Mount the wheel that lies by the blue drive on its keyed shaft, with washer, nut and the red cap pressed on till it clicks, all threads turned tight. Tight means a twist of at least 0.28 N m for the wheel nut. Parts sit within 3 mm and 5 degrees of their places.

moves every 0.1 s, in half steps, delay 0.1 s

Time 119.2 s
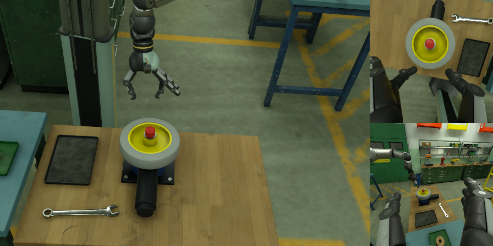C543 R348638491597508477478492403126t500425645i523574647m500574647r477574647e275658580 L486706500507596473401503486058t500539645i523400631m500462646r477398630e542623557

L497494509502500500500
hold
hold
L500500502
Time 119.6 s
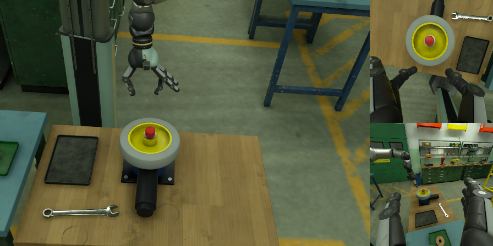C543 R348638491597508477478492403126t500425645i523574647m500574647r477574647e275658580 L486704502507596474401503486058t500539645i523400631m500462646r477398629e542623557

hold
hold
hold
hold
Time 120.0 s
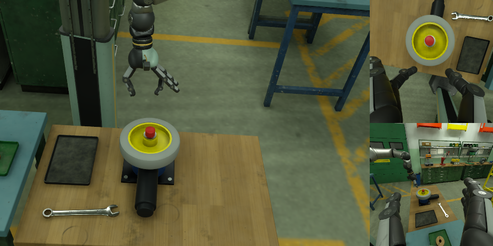C543 R348638491597508477478492403126t500425645i523574647m500574647r477574647e275658580 L486705502507596475401503486058t500539645i523400631m500462646r477398629e542623557

hold
hold
hold
hold
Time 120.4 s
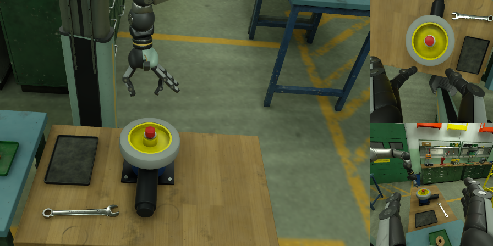C543 R348638491597508477478492403126t500425645i523574647m500574647r477574647e275658580 L486705502507596475401503486058t500539645i523400631m500462646r477398629e542623557

done
